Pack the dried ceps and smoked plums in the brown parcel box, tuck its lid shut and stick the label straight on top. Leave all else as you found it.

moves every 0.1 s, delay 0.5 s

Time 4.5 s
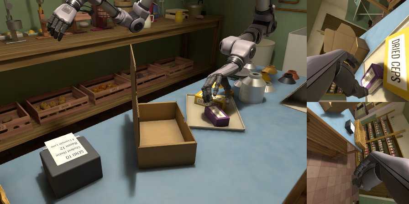C528 R399557515447585494505496400010t515535624i521559626m505560625r488560622l469561610e476553586 L559598442495583445596519521069t515495625i524411626m505411625r485410622l463411609e631548535

L500522493t500496500i500504500m500505500r500505500l501505500
L499514496t500497500i500504500m500505500r500505500l501506500
Lt500497500i500504500m500505500r500505500l501506500
Lt500496500i500505500m500505500r500505500l501505500
Li500505500m500505500r500505500l501505500
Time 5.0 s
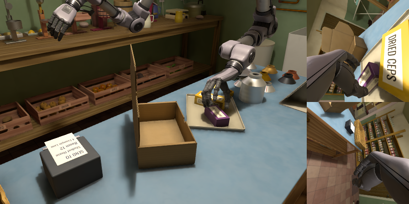C528 R399557515447585494505496400010t515535624i521559626m505560625r488560622l469561610e476553586 L558604440495583445596519521065t515493625i524413626m505413625r486413622l464414609e631550532

Lt500496500i500505500m500505500r500505500l501505500
Lt500501500i500505500m500502500r500505500l501505500
Li499506500m500500499r500505500l501505500
Li499506500r500505500l501505500
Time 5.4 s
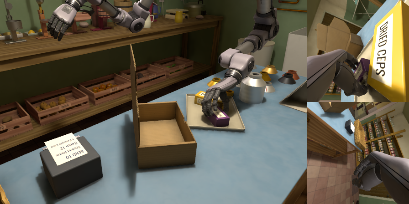C528 R399557515447585494505496400010t515535624i521559626m505560625r488560622l469561610e476553586 L558610438495583445596519521056t515490625i524418626m505419625r486419622l465421609e631551529

Lt500498500i500501500m500501500r500504500l500501500
Lt500492499i500502499m500502500
Lt500491499l500499500
Li500503499m500502500r500502500
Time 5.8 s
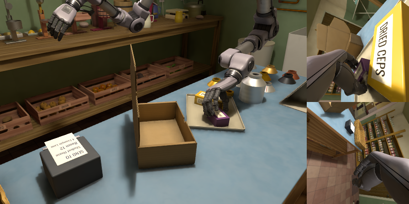C528 R399557515447585494505496400010t515535624i521559626m505560625r488560622l469561610e476553586 L558610438495583445596519521049t516488625i523424626m505423626r487424622l466427609e631551529

R500499500500499501500 L500497500i500505500m500503500l500501500
R502497499501494504500 L499483499500501500500
R505494499502488507500 L495468498500503500500
R508491498503482511500 L482458495502511500500
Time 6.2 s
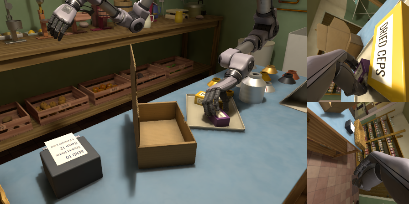C528 R399557515447585494505496400010t515535624i521559626m505560625r488560622l469561610e476553586 L558610438495583445596519521049t515489625i523426626m505423625r487430622l467430609e631551529

R510490496503478514500 L468457494503519500500
R512489494502477515500 L459460497502526501500
R514488494502477515500 L456466505502530502500
R514488493501479514500 L458471510501530503500
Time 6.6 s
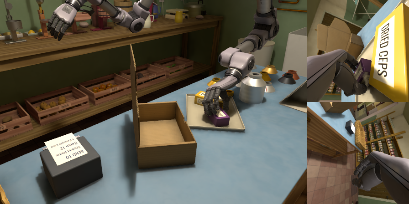C528 R399557515445584493508497400010t515535624i521559626m505560625r488560622l469561610e476553587 L558607438495583445596519520047t515487624i523426626m505424626r487431622l467430609e632551529

R514488492500481513500 L461474510500528504500
R513490494500484511500 L464479510500525505500
R512491495500486509500 L468484509501520506500
R511492495499488507500 L473488506502514507500
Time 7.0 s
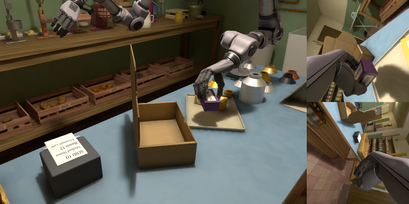C528 R403552513435572478537505407010t515535624i521559626m505560625r488560622l469561610e476551592 L546590437482585450598519497047t515487624i523426626m505424626r487432622l467430609e632555518

R509494496499491506500 L477492503502510506500
R505497498500495503500 L487496501502505504500
R501499499500498501500 L495499500
hold
